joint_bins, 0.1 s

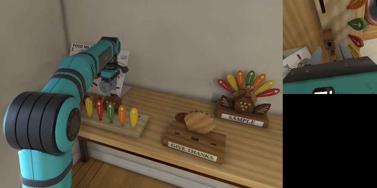R joints -22 9 84 0 87 -77, 704 261 148, 0 0 -100, -99 -15 0, 57. Camera -8 -260 606, 79 39 -48, 46 -89 4

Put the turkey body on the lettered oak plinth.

128 128 130 128 126 128 133
